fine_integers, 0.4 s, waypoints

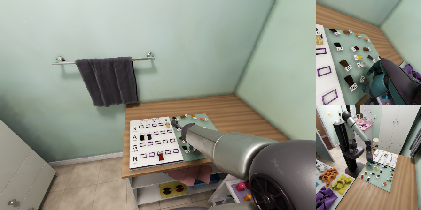R 404 -77 67, 0 0 -100, 66 -76 0, 15, tips 15 25 124, 15 69 125, 6 43 73, -10 40 65, -22 39 59. Base. Camera 27 147 639, 79 -6 -61, -7 -100 0
40417,-7731,6725,-29409,-10982,22,1544,1531,2529,12395,1521,6879,12486,636,4266,7253,-990,3961,6515,-2154,3883,5924,0,0,0

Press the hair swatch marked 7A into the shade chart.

40408,-9196,5394,-29126,-11723,27,1559,1499,2536,12348,1511,6768,12479,631,4291,7381,-994,3973,6540,-2132,3882,5960,-2,5,-1
